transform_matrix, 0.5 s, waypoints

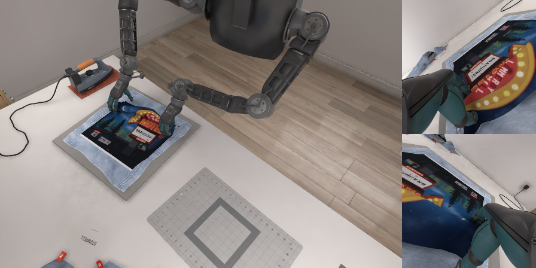R 354 -497 26, 3 -1 -100, 99 -14 3, 96, tips 16 -11 123, 21 106 124, 4 104 125, -12 107 122. L 369 -206 27, 3 0 -100, -99 14 -3, 34, tips 15 -25 124, 21 -71 125, 4 -76 125, -12 -67 122. Base. Camera 1017 331 986, -56 -31 -77, -49 87 1
right matrix: 0.137 0.990 0.030 0.354 0.991 -0.137 -0.007 -0.497 -0.003 0.031 -1.000 0.026; gripper: 0.096; thumb: 0.016 -0.011 0.123; index: 0.021 0.106 0.124; middle: 0.004 0.104 0.125; ring: -0.012 0.107 0.122
left matrix: -0.142 -0.989 0.026 0.369 -0.990 0.142 0.002 -0.206 -0.006 -0.026 -1.000 0.027; gripper: 0.034; thumb: 0.015 -0.025 0.124; index: 0.021 -0.071 0.125; middle: 0.004 -0.076 0.125; ring: -0.012 -0.067 0.122
base: 0.000 0.000 0.000

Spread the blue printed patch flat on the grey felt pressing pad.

right matrix: 0.073 0.997 0.025 0.361 0.997 -0.073 -0.001 -0.483 0.001 0.025 -1.000 0.075; gripper: 0.078; thumb: 0.015 -0.006 0.124; index: 0.021 0.087 0.125; middle: 0.004 0.085 0.125; ring: -0.012 0.092 0.122
left matrix: -0.143 -0.989 0.019 0.366 -0.990 0.144 0.005 -0.202 -0.008 -0.018 -1.000 0.022; gripper: 0.057; thumb: 0.014 -0.009 0.125; index: 0.021 -0.083 0.125; middle: 0.004 -0.082 0.125; ring: -0.012 -0.082 0.122
